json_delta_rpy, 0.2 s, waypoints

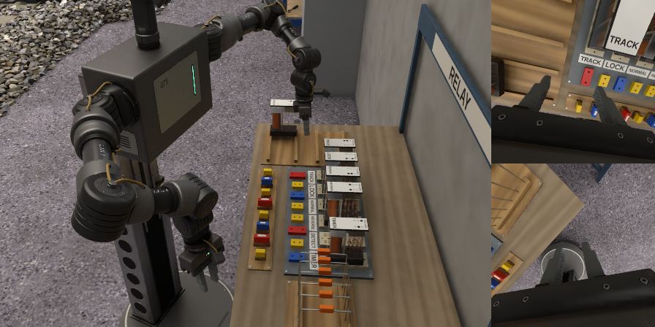R 407 -337 267, 15 -3 -99, -20 -98 0, 30. L 326 542 207, 10 4 -99, 38 -92 0, 71. Base. Camera 896 -1016 1255, -38 71 -60, 89 46 -3

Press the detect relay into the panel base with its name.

{"right": {"position": {"x": -0.2, "y": -0.1, "z": 0.0}}, "left": {"position": {"x": -40.4, "y": 44.2, "z": -0.2}, "rotation": {"roll": 0.1, "pitch": 0.0, "yaw": 0.1}}, "base": {"forward": 0.1, "left": 0.0, "turn_left": 0.0}}
